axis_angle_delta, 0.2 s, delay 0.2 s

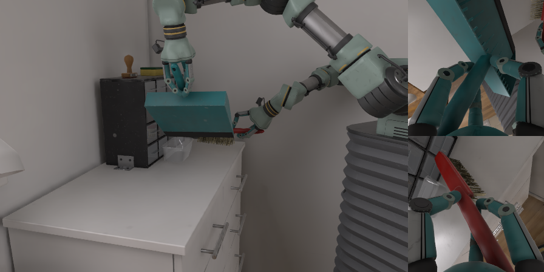R 574 256 82, 70 32 -64, -45 -50 -74, 19, tips 0 -36 146, 7 5 146, -7 4 146. L 418 576 272, 15 -20 -97, 70 -67 25, 16, tips 0 34 146, 7 -5 147, -4 -4 148. Camera -403 982 357, 84 -49 -23, -50 -87 0

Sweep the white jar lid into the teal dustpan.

right position: 0.0 0.0 0.1; rotation: 0.53 -0.85 0.01 0.3; gripper: 0.4; thumb: 0.0 1.2 -0.3; index: -1.4 -1.1 -1.1; middle: 1.3 -0.9 -0.8
left position: 0.1 -0.1 0.2; rotation: 0.69 -0.22 -0.69 1.1; gripper: 1.9; thumb: 0.0 -1.1 -0.3; index: -1.7 1.1 -1.1; middle: 1.8 1.2 -1.3
